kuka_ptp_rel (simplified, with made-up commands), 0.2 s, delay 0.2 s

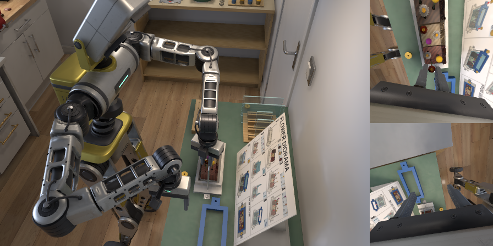R joints 79 70 -73 118 90 -98 129, 378 -299 234, 0 -1 -100, -99 -14 0, 78. L joints 86 7 -102 84 -93 77 -23, 422 -35 125, 0 0 -100, 98 -20 0, 19. Torso joints 468. Base. Camera 581 -750 1065, -23 67 -71, 95 30 -2

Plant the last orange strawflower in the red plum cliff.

L: PTP_REL {A1 -0.71, A2 -0.16, A3 -0.48, A4 -0.50, A5 -0.55, A6 -0.65, A7 -0.16}
L: GRIP(16.7)
